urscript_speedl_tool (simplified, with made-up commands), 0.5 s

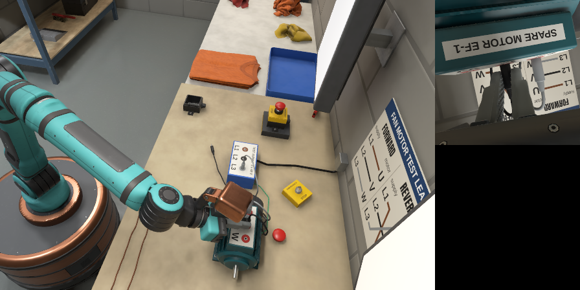R 113 673 350, 90 43 10, -11 0 99, 10. Camera 837, 5 74 67, 100 -6 0

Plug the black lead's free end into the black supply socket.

speedl(in_tool([0.000, 0.000, -0.005, 0.00, 0.01, 0.00]), a=5)
rq_move(204)
